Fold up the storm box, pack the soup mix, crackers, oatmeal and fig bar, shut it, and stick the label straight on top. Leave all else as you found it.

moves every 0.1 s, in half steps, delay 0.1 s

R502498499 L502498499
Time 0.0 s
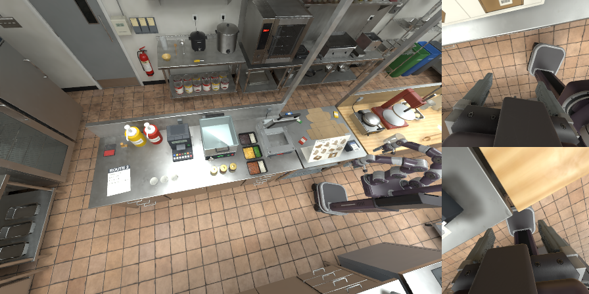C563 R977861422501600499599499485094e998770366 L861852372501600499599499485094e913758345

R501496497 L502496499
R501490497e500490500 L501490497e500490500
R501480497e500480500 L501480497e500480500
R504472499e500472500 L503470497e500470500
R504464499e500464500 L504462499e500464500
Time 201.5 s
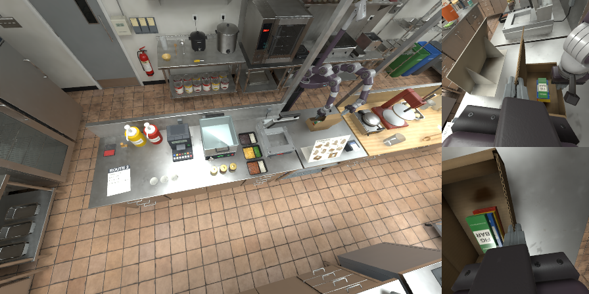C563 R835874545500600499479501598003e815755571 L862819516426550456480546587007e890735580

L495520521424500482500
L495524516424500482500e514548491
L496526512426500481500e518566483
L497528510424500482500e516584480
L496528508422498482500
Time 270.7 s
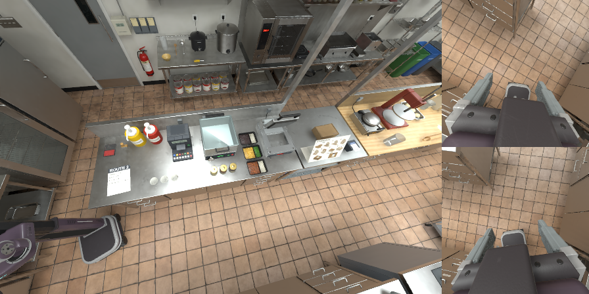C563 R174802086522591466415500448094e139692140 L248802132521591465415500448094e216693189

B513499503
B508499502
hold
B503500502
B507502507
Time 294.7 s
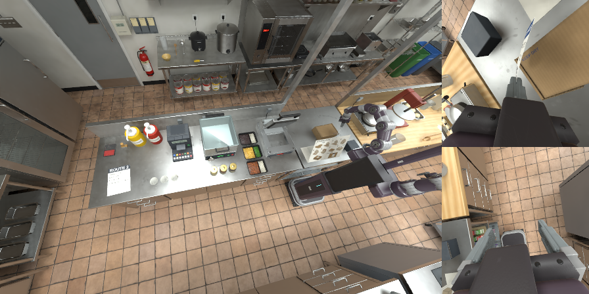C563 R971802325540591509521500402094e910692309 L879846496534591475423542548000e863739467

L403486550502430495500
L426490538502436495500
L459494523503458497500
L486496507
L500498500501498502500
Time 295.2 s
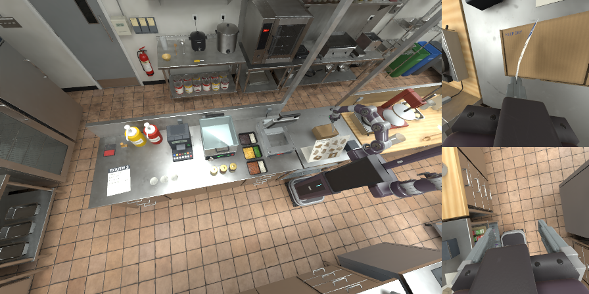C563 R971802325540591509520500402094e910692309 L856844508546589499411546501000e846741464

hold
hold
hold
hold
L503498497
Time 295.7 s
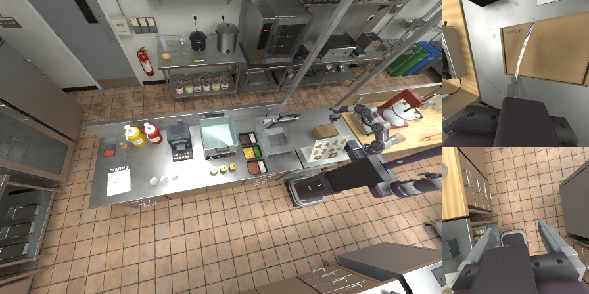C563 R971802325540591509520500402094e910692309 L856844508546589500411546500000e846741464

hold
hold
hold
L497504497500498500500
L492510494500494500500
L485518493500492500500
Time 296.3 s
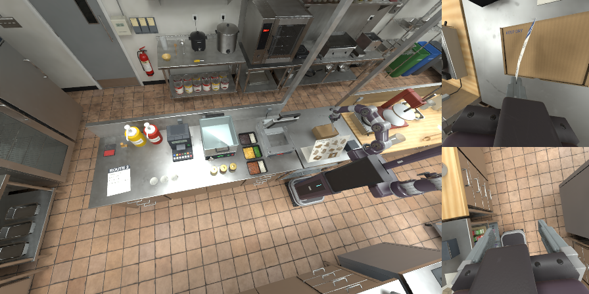C563 R971802325540591509520500402094e910692309 L856844508546589500411546500000e846741464

L482522491502492499500
L482522491503492501500
L482520491501494502500
L481516494
L482516496500498500500
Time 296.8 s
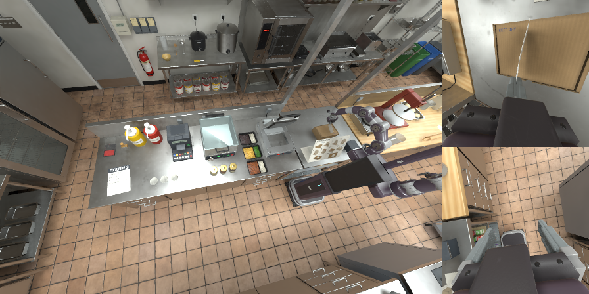C563 R971802325540591509520500402094e910692309 L852849506545589503411545494000e843744464

L482512498
L482512498
L482512498
L486516496
L488516496
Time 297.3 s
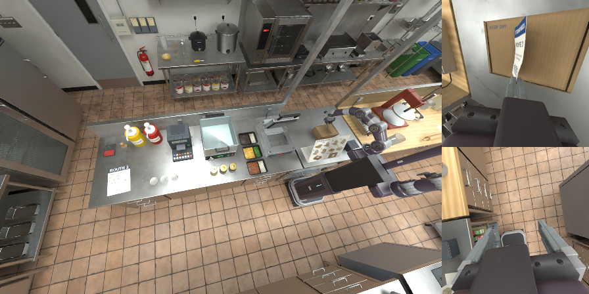C563 R971802325540591509520500402094e910692309 L847854506545589503411546493000e839749464

L489518498
L489520498
L489524498
L490526497
L490526497
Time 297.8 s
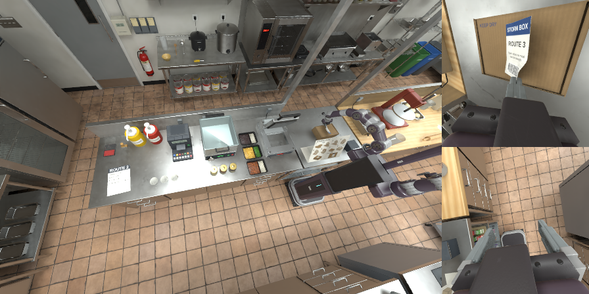C563 R971802325540591509520500402094e910692309 L844859506546589503411546493000e837754464

L493522498
L495516498
L496508499
hold
hold
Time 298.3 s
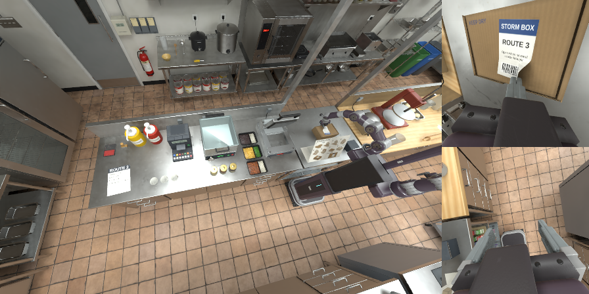C563 R971802325540591509520500402094e910692309 L842865506546589503411546493000e835759465

hold
L503492497
L506484498
L508474497
L512472498
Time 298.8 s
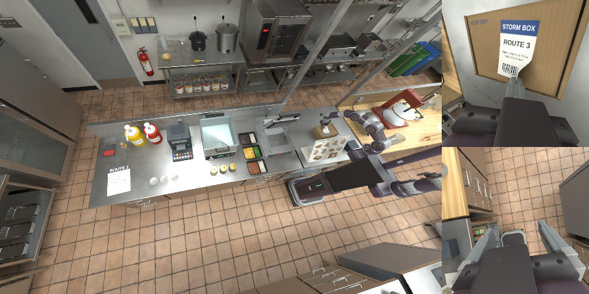C563 R971802325540591509520500402094e910692309 L842863506545589504411546493000e836758464

L513470500
L513470500
L513472500
L515476499
L516478499
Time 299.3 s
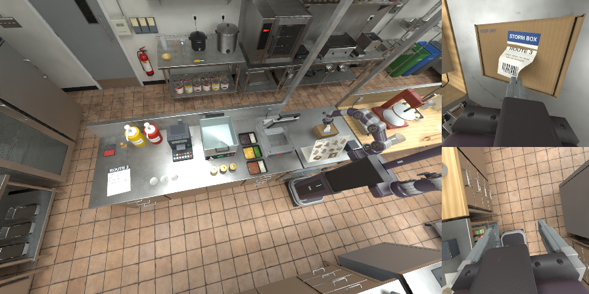C563 R971802325540591509520500402094e910692309 L845856506545589504411545493000e838751464

L516480499
L518482498
L521482499
L521482499
L516480499
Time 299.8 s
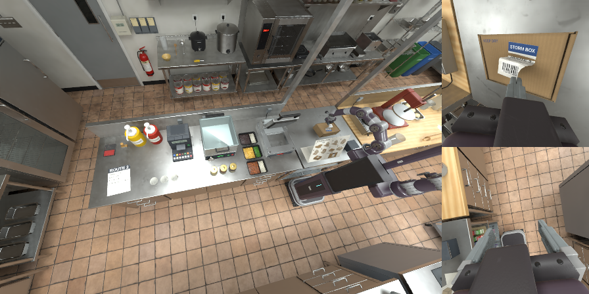C563 R971802325540591509520500402094e910692309 L850852506545589504411545493000e841747464

L509474497
L504468499
L501476497
L501488497
hold
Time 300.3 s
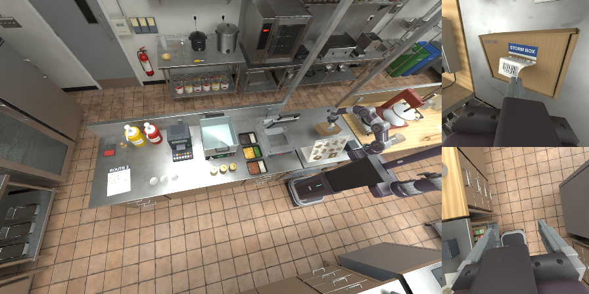C563 R971802325540591509520500402094e910692309 L852847506545589504411545493000e843742463

hold
hold
L500500494
L502504489
L503506484
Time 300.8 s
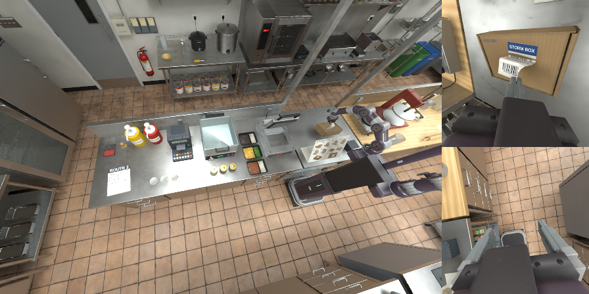C563 R971802325540591509520500402094e910692309 L852847506545589504411545493000e843742463

L502508482
L502508482
L504510482
L503510484
L502512487
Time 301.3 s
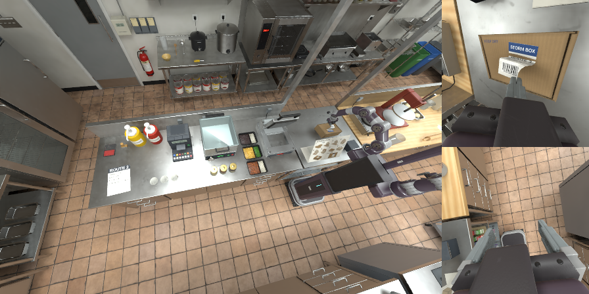C563 R971802325540591509520500402094e910692309 L852850502545589504411545493000e842742462

L501512489
L501512489
L501512491
L501510491
L501506496
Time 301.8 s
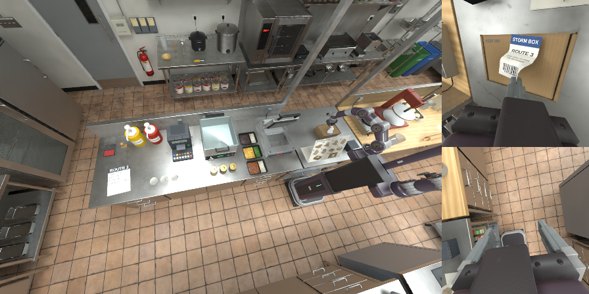C563 R971802325540591509520500402094e910692309 L852853500545589504411545493000e842744462

hold
hold
hold
L499484498
L500472500
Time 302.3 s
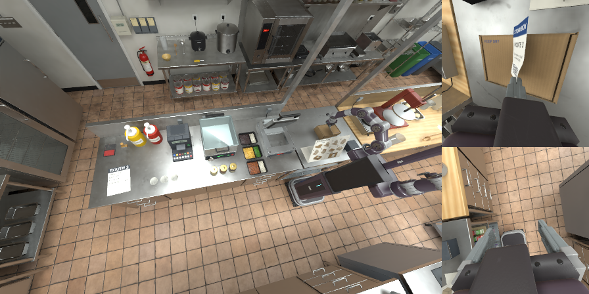C563 R971802325540591509520500402094e910692309 L852854500545589504411545493000e841745463

L500464500
L503464503
L513470519500494500500
L525480536500490500500
L530486545500486500500
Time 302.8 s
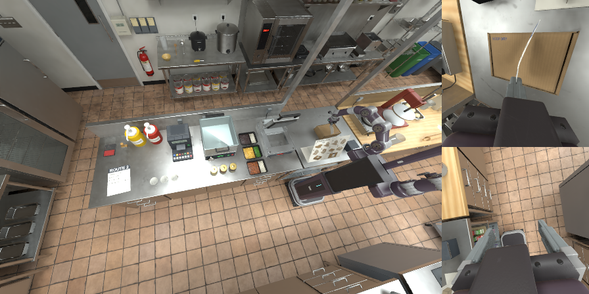C563 R971802325540591509520500402094e910692309 L854846503545589505411545491000e843739461

L528488543500488500500
L520492527500492500500
hold
hold
hold
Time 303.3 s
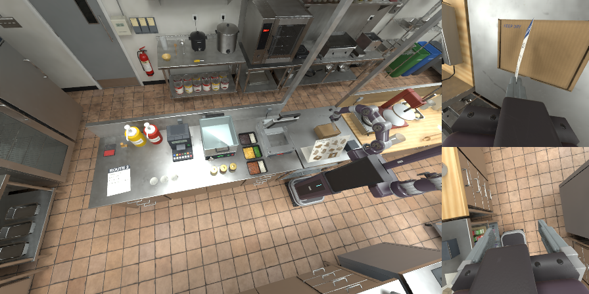C563 R971802325540591509521500402094e910692309 L859845511544589508412545484000e847740464

hold
hold
L508500499
L517504500
L523508500
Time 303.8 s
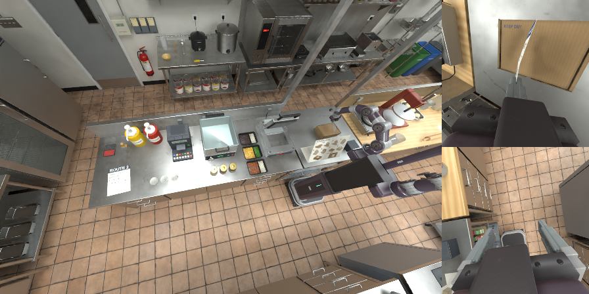C563 R971802325540591509520500402094e910692309 L859845511544589508412545484000e847740464

L521510499
L514518497
L506524498
L495524498
L486518496
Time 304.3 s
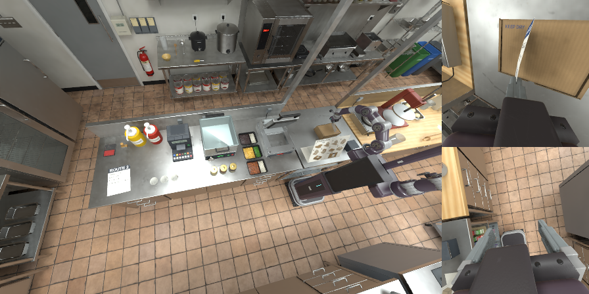C563 R971802325540591509520500402094e910692309 L863849511544589508412545484000e850743466

L481512494
L481510494
L481512494
L484516495
L486518496
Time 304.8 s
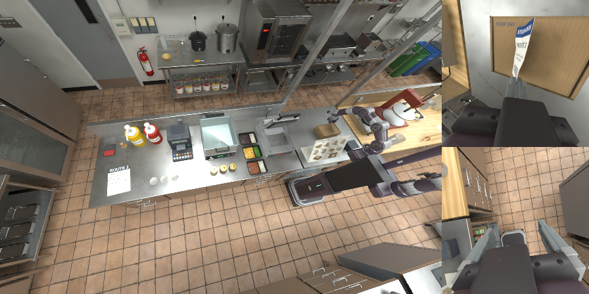C563 R971802325540591509520500402094e910692309 L858854510544589508412545484000e846747466

L488518496
L488520496
L488524496
L490524497
L492526496
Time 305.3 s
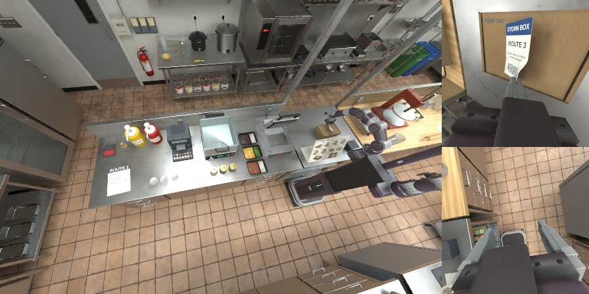C563 R971802325540591509520500402094e910692309 L855860509545589508412545484000e844752466

L492522496
L494516496
L497508497
hold
L499498498
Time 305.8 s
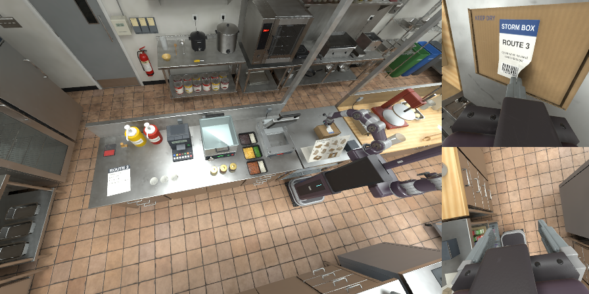C563 R971802325540591509520500402094e910692309 L854865509545589508412545484000e843757467

hold
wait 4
L500496500
hold
L499498498
hold
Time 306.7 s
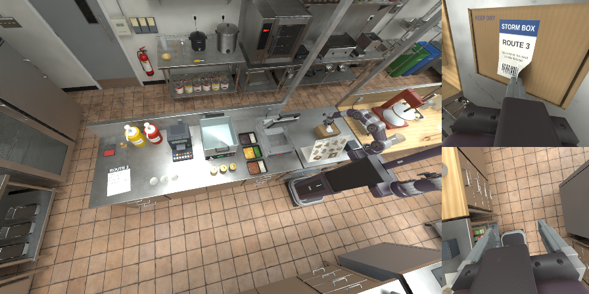C563 R971802325540591509520500402094e910692309 L853865509544589508412545484000e843757467

L499498498
L499496498
L495488498500500500516
L484480495
L474468492
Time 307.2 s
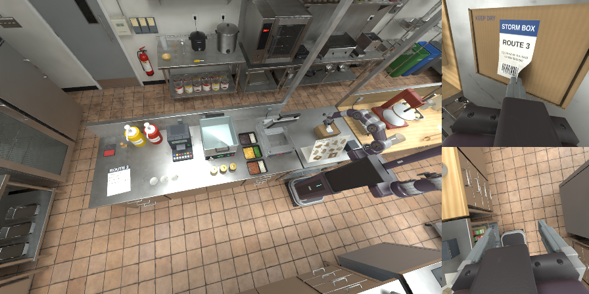C563 R971802325540591509520500402094e910692309 L853864509544589508412545484005e842756467

L470456491
L475458494500500500504
L486476496
hold
hold
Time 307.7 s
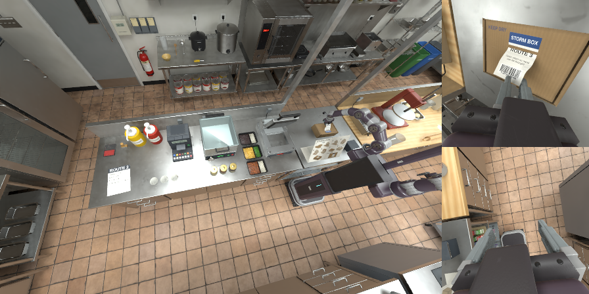C563 R971802325540591509520500402094e910692309 L847856508545589508412545484020e839750464

hold
hold
hold
hold
hold
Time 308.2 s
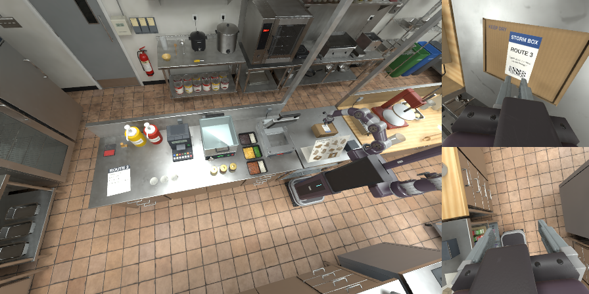C563 R971802325540591509520500402094e910692309 L847856508545589508412545484020e839750464

L501498497
L503500497
hold
L501498497
hold
L501498497502502499500
L502498495504516505500
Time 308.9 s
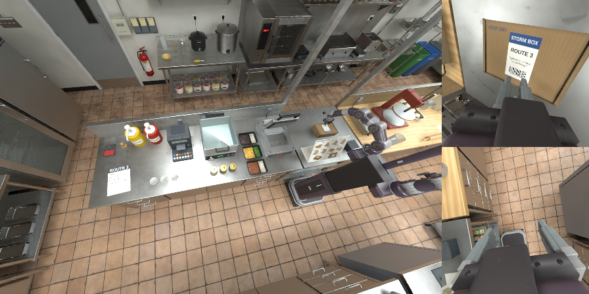C563 R971802325540591509520500402094e910692309 L847856508545589508412545484020e839750464

L504500494505530509505
L506500494508536510500
L508500491508538510506
L509500490508538512500
L511500490508538512504
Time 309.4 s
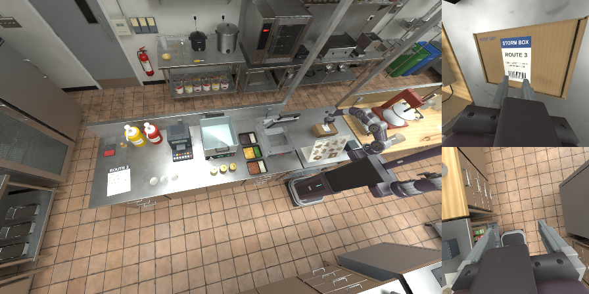C563 R971802325540591509520500402094e910692309 L848857507539592501409539512030e842750465

L513500489506538513500
L513500489506538513505
L513502489506538511500
L514502491508538510504
L514500491508538510500
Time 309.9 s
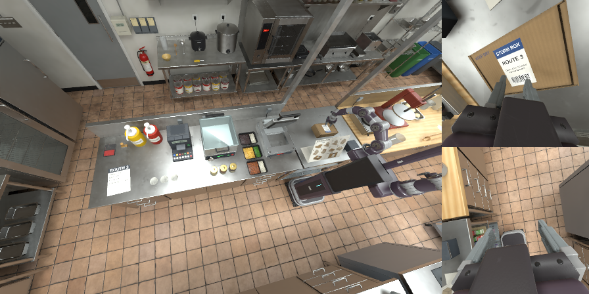C563 R971802325540591509520500402094e910692309 L851857505529596496415528545043e847747466

L514500491508538512505
L513500489506538513500
L514502491506538511504
L514502491508538510500
L514502491508538510505
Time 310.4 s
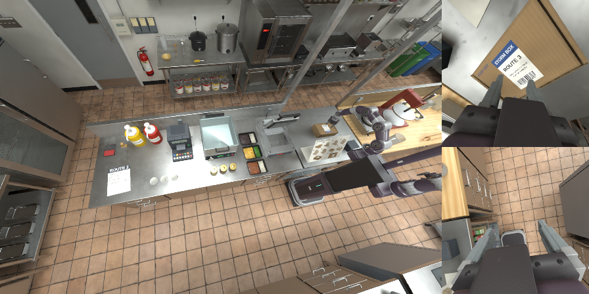C563 R971802325540591509520500402094e910692309 L854858503519598494432517571052e853745467

L510502492508538512500
L510502492508538512504
L509502495508538512500
L508504493506538511505
L505502496506538511500
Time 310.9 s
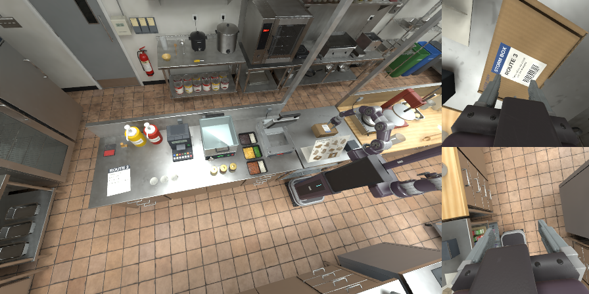C563 R971802325540591509520500402094e910692309 L858859501506600497463505593066e859743467

L503504497508534510505
L503520497504522507500
L501534497
L499532498
L499524498
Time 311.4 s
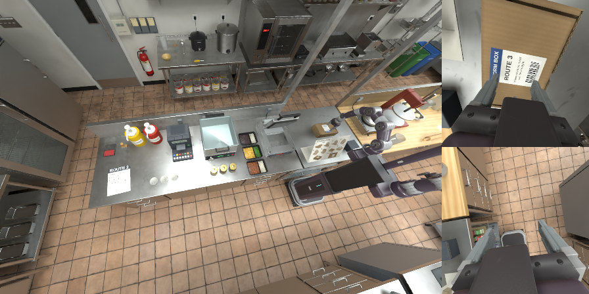C563 R971802325540591509520500402094e910692309 L858865501500600500482500598071e862745467

L499514498
L501508496
L501504497
hold
L499496498
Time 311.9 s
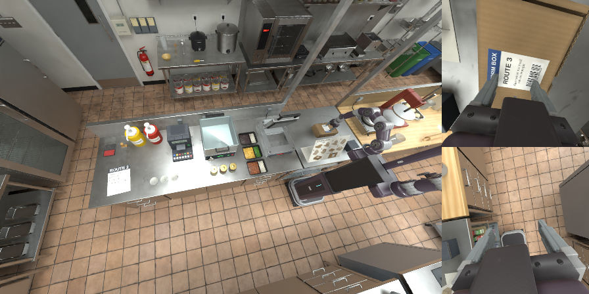C563 R971802325540591509520500402094e910692309 L858867501500600500482500598070e862749468

L499486498
L490482497
L481486494502500499472
L476492491
L477496493500500500460
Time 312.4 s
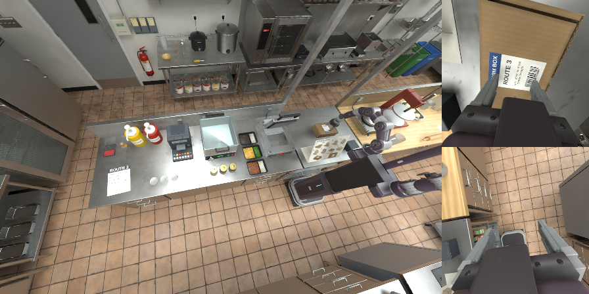C563 R971802325540591509520500402094e910692309 L856865501500600500482500598053e861746467

L486504496500500500472
L495512498
L499514498
L501510497
L499506498
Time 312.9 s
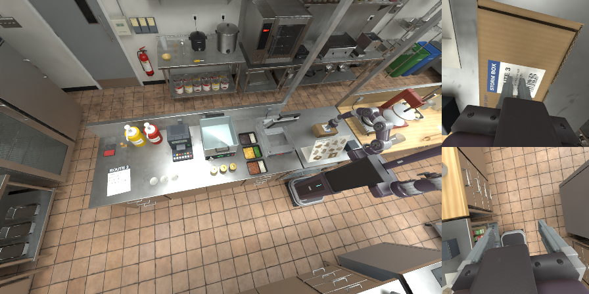C563 R971802325540591509521500402094e910692309 L853868500500600500482500598015e859748468

hold
L499494498
L499484498
L490482497
L483486493500500500528
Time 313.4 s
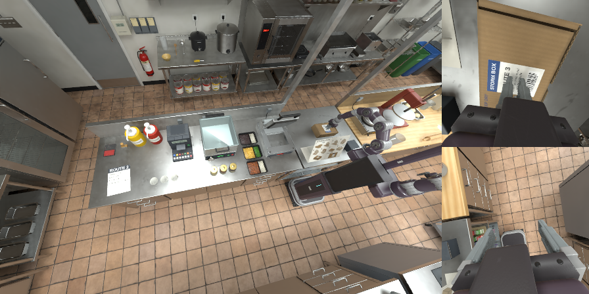C563 R971802325540591509521500402094e910692309 L853866500500600500482500598015e859748467

L476492491
L477496493501500502538
L486506496
L496514499
L499514498
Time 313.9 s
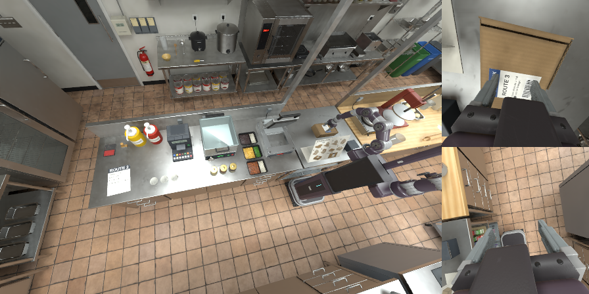C563 R971802325540591509520500402094e910692309 L848866499500600500482500598070e856747466

L501510497
L501506497
hold
L501496497
L501486497
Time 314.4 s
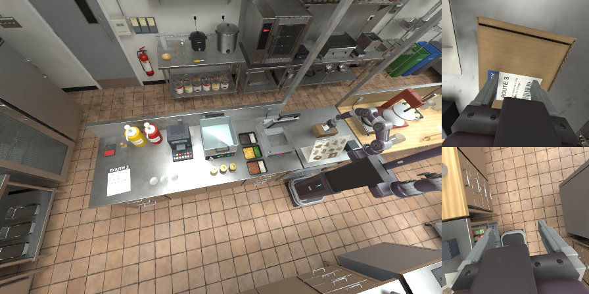C563 R971802325540591509520500402094e910692309 L848867499500600500482500598070e855749467

L499486498
hold
hold
hold
hold
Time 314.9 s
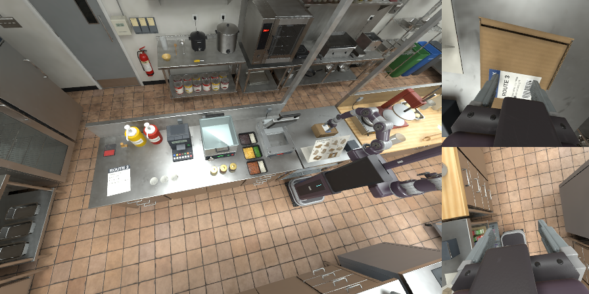C563 R971802325540591509520500402094e910692309 L848866499500600500482500598070e856747466

hold
L500498500
hold
L500496500
hold
hold
